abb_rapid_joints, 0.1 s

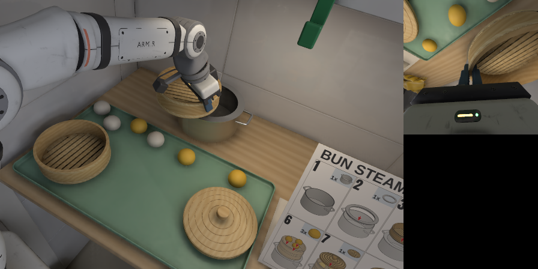R joints 2 15 92 -10 52 23, 644 -54 963, 37 -15 -92, 35 93 -1, 6. Torso joints 288. Camera 145 -322 1432, 62 33 -72, 58 -80 13
MoveAbsJ [2.4,14.6,91.8,-9.7,52.0,22.7], vmax, fine, tool0;
g_MoveTo 5.9;
Set_torso [288.5];

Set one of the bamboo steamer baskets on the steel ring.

MoveAbsJ [2.6,19.6,84.9,-12.7,55.3,32.6], vmax, fine, tool0;
g_MoveTo 0.0;
